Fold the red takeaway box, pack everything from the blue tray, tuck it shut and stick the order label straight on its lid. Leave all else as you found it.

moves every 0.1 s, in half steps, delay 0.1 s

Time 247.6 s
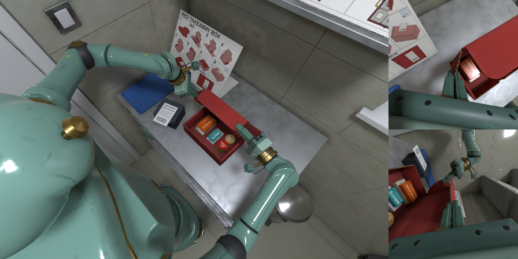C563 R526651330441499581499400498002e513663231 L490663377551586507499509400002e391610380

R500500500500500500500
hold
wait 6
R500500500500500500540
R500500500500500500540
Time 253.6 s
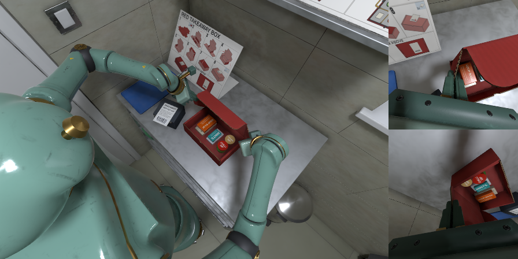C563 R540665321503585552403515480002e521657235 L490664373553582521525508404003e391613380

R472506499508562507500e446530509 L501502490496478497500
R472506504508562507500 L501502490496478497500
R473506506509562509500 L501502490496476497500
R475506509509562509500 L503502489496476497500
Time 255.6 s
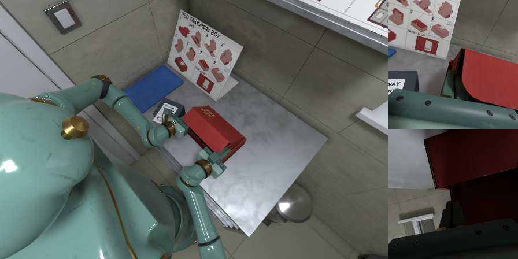C563 R520680318571532563434497575002e504669215 L485678360569531565570496428002e396638369

L497506499
R499500498
hold
R499500498501500502540
R499500498501500502540
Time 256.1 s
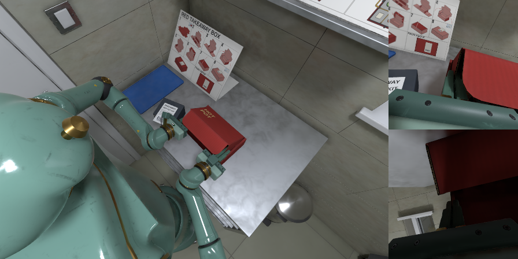C563 R520681317571528564434498575002e504668213 L484680360570527566569497428002e396639368

R499500498501500502540
R500500500500500500533
hold
hold
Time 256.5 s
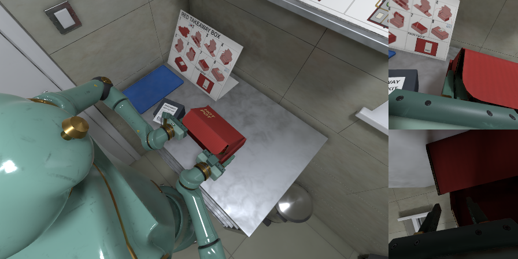C563 R520682317571528564434497575065e504668213 L484680360570527566569497428002e396639368

R496498497
R482498485
R469498469499500503500
R468496458494496510500e493498463
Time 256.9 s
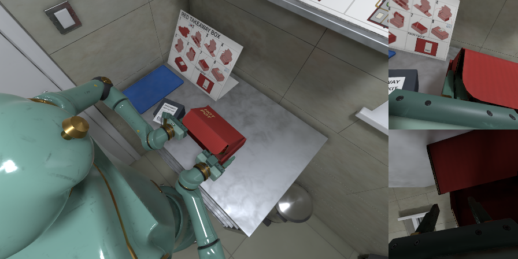C563 R519681316571528564434497575065e503669212 L484680360570527566569497428002e396639368

R478492453488492520500e510492456
R501486452480486534500e532480450
R520482453473478547500e552470453
R525476454469474551500e567462465
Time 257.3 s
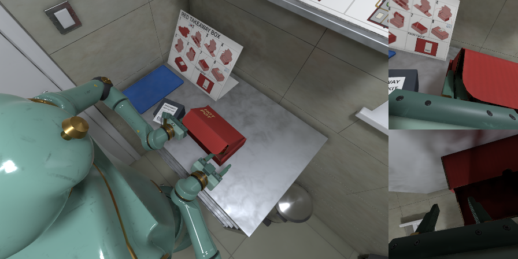C563 R515680306563543565430494571065e505667203 L484680360570527566569497428002e396639368

R519468460464470547500e572460485
R501454481459462529500e568468531
R482442505456454508500e560478579
R474436519457448496500e557476610
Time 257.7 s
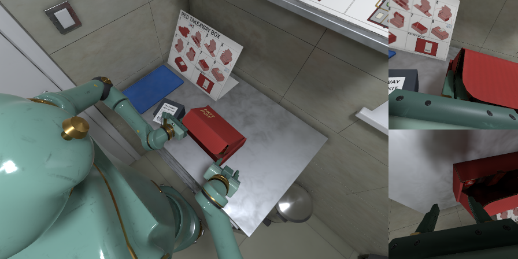C563 R518674299532573561419487557065e519659201 L484680360570527566569497428002e396639368

R474436523457448492500e561460622
R474436523457448492500e575430623
R475436525457446489500e590392617
R473454538462446485500e572386609
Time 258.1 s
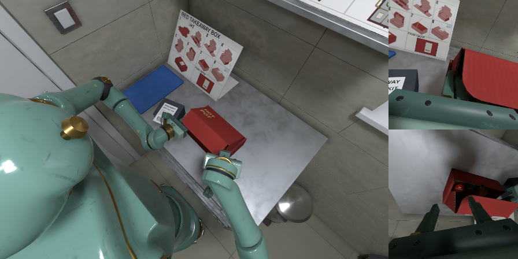C563 R513661303516588545403504525065e532651224 L484680360570527566569497428002e396639368

R468478554468446479500e536408606
R461498570473444476500e503432605
R459508580478442473500e479456603
R459510582480442472500e466464599
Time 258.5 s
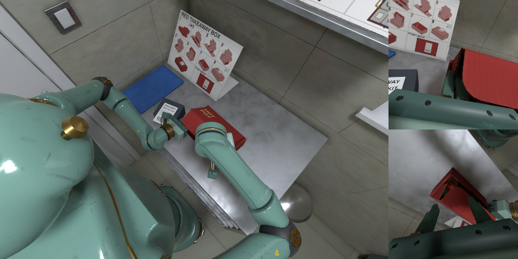C563 R506656313515595529403520484065e540632246 L484680360570526566569497428002e396639368

R461512579480444472500
R470516569485452476500
R481524556488464482500
R494530535494480489500
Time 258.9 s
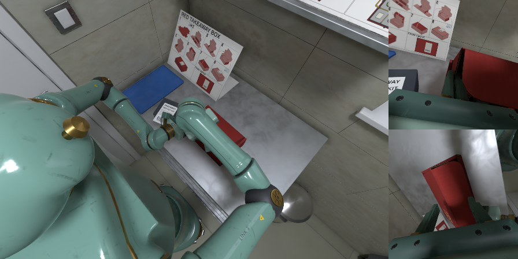C563 R498659329523595523423532445065e531628264 L484680360570526566569497428002e396640368

R504532516
R506520506
hold
R500500500
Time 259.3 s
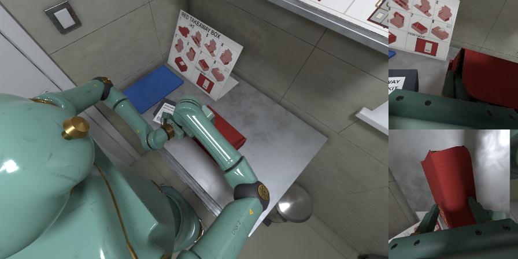C563 R498665334526594522429534438065e526632266 L484680360570527566569497428002e396639368

hold
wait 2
L500502500498500501530
hold
hold
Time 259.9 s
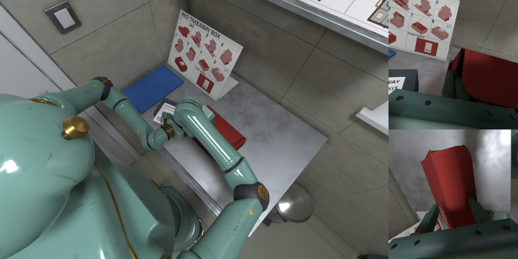C563 R498665334526594523429534438065e526633266 L484680360570527566569497428004e396639368

hold
L494496494
L482494485
L473494476
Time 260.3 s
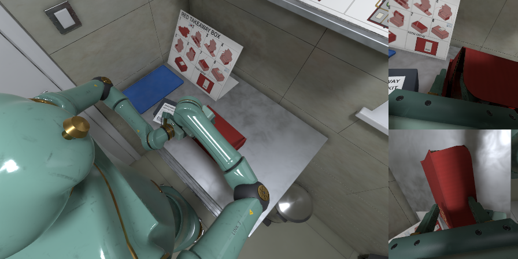C563 R498665334526594523429534438065e526633266 L484680359570527566569497428032e396640368

L471494473
L472494474
L472496474e489508492
L471492489491508505500
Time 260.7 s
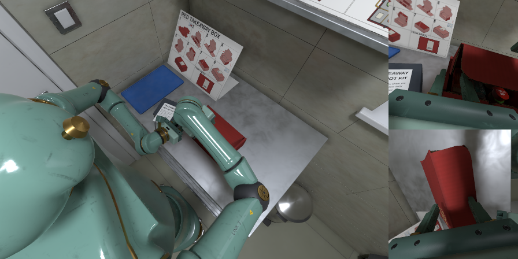C563 R498665334526594523429534438065e526633266 L478679354570528566569497428032e392642366

L468488513476524515500
L465484535464536522500
L463482541457540526500
L474480544455534530500
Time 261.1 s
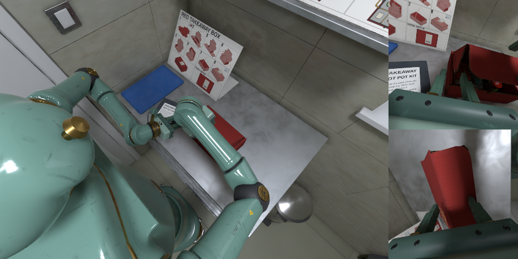C563 R498665334526594523429534438065e526633266 L472677356575542551559492420032e382628374

L498478554454524532500
L520476560457516533500e502396517
L531476560460510531500e540402519
L536478558465506528500
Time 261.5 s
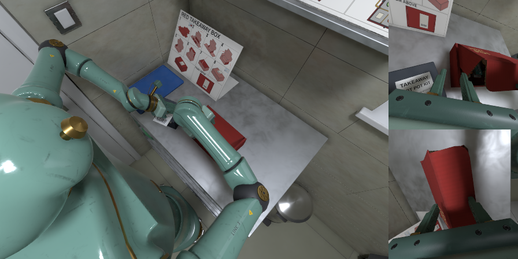C563 R498665334526594523429534438065e526633265 L470673366570569519547476415032e372603378

L540486556471502525500
L542492555476500522500e586436507
L550504553481500520500e580480504
L558520548484502516500e573526503
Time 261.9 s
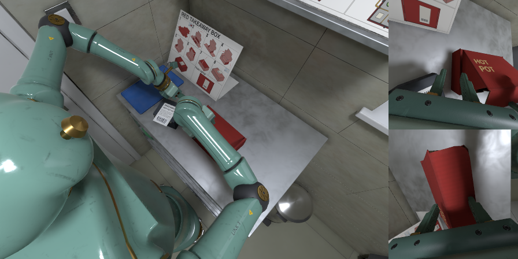C563 R498665334526594523429534438065e526633265 L478671378556583500549467420032e387587381

L566532546485502515500e581552501
L569536546486502512500e588556495
L570540536486500512500
L570544516487500514500
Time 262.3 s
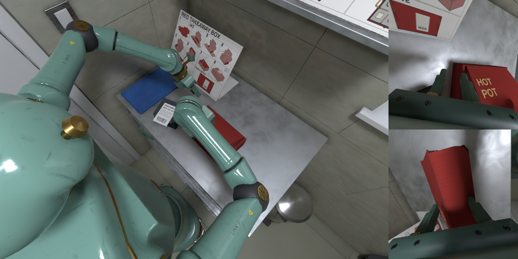C563 R498665334526594523429534438065e526633266 L491676389547588490552463423032e403594381

L566550487488500516500
L558552456487500518500
L551548435489498517500
L551536424493498513500
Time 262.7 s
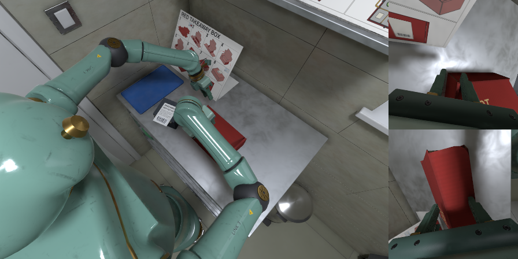C563 R498665334526594523429534438065e526633266 L505686388537591481556462427032e424606375

L553524423497500506500
L555514422e553506464
L547508433e543498470
L527502462
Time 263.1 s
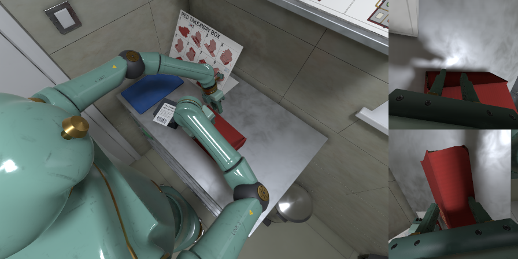C563 R498665334526594523429534438065e526633265 L517692372531592477559462428032e437610367

hold
hold
hold
L500498491
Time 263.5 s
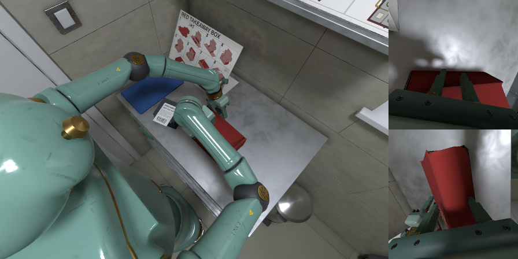C563 R498665334526594523429534438065e526633266 L520693367531592477559462428032e440610364

R500502500 L502500483500498500500
R504514503 L502500483
R507526505500498500500 L503498485
R505534504 L500498488
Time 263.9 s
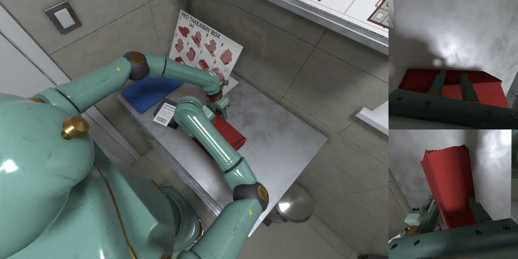C563 R498666334526594523429534438065e526634265 L520693365532592478559462429033e440609365

R503536501
R506534503
R513532511 L499500498
R517530514
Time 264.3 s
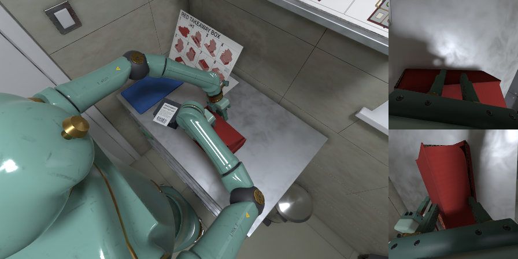C563 R499673335525594523430534437065e524638263 L521692364532592478559462429033e440608365

R517528514498500501500
R511528508497500504500
R504528503496500505500
R498528496491500509500
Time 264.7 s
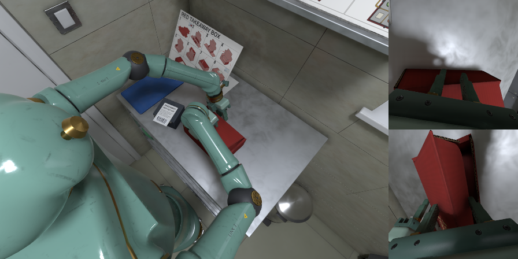C563 R502679337524594522430533437066e523640263 L521693364532592478559462429033e440608365

R494526494487500514500
R491522491485500518500
R492520493484500520500
R494516494488500516500
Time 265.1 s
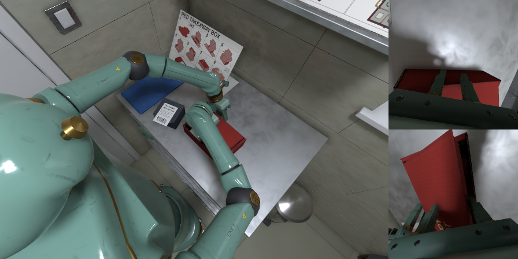C563 R501683337517597515428523435066e522640263 L521693364532592478559462429033e440609364

R496510497493502508500
hold
hold
R500500500500500500500
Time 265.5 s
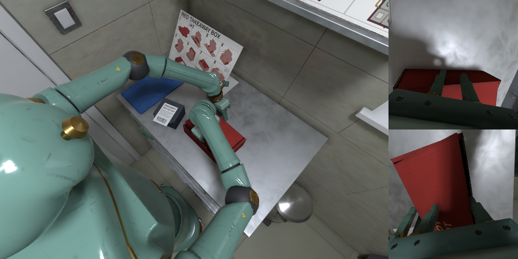C563 R501685336512599510426515434066e521640264 L521693364532592478559462429033e440609365

hold
hold
hold
R500500500500500500500
hold
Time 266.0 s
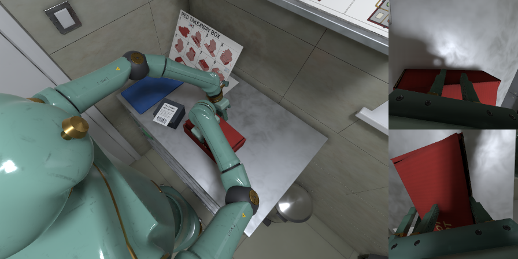C563 R501685336512599511426516434066e521640264 L521693364532592478559462429032e440609365

hold
hold
R500500500500500500520
hold
hold
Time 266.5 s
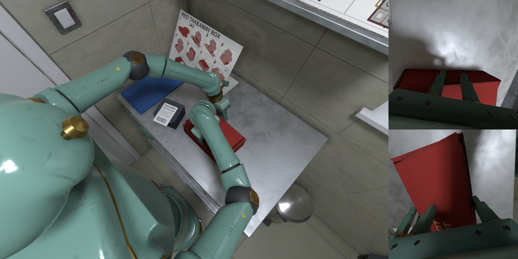C563 R501685336512599511427516434086e521640264 L521693364532592478559462429032e440608365

hold
hold
R497502499495500507500
R496508497486498517500
R496512497481498520500
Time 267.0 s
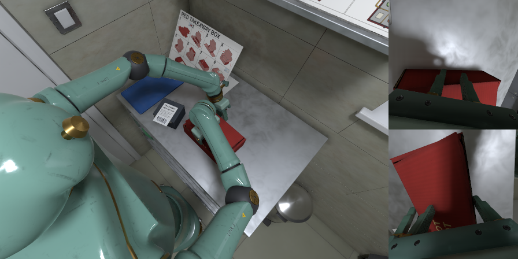C563 R501685336512599510426515434086e521640264 L521693364532592478559462429032e440608365

R495518496481498520500
R495518496485500518500
R496516497489500513500
R496510497493500508500
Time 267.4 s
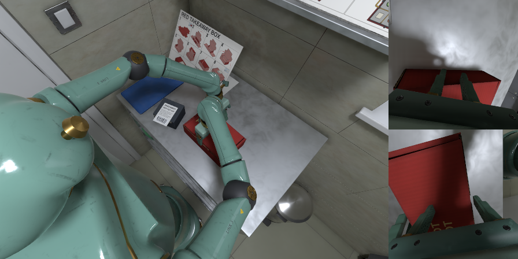C563 R500688336497600497426496432086e519639267 L521693364532592478559462429032e440608365

hold
hold
R498488496 L489472513510498490497
R503470496500500500500 L473444526523498480500
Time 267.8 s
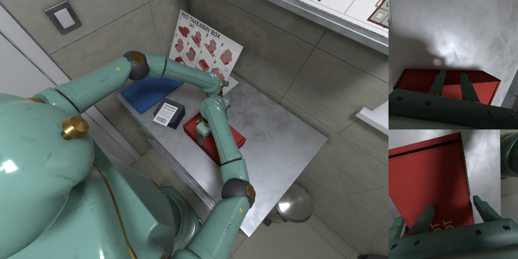C563 R500688336494600495427492433086e519638268 L521693364532592478559462429032e440608365

R518462495507500496500 L456432531538506477500e439406547
R536468491514500492500 L444442522548516483500e441420535
R555478488520500487500 L442458511555524492500e446446526
R559484488522498486500 L444472506560530501500e454484521
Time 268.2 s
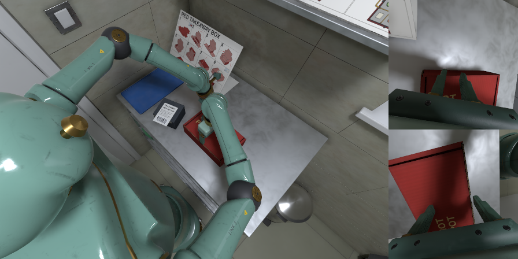C563 R504682335497600500426498432086e523637265 L513681369544590499552473419029e429592373

R559486488524498485500 L447480507561530503500e458508519
R561486487525498486500 L445480508564530504500e465514515
R560484485525498486500 L443482504564530504500e464524513
R560484485524498485500 L439484497565530505500e468526513
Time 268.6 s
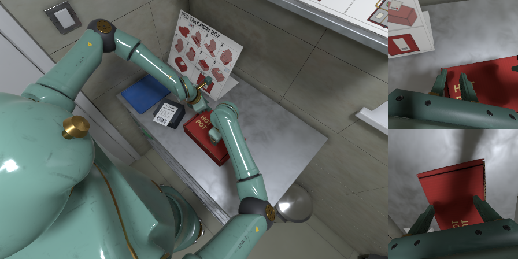C563 R517679332507598517428517433086e531639254 L501676370546585527533512406029e419590377

R559484488524498485500 L428490490565530505500e463546511
R555486488522498486500 L416498480563530506500e457564510
R536488491 L405504468562530505500e444586506
R513498495505500497500 L398510460564530504500e433608498
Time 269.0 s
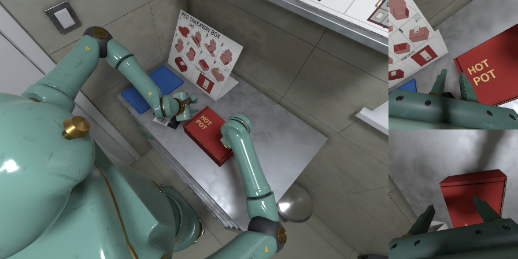C563 R529676330516593533432535436086e535641243 L487673367552568551512554416029e411599380

L397508459563528502500e420614487
L396510457562528505500e410606477
L392510454562528505500e407590469
L392514454559526504500e407574464
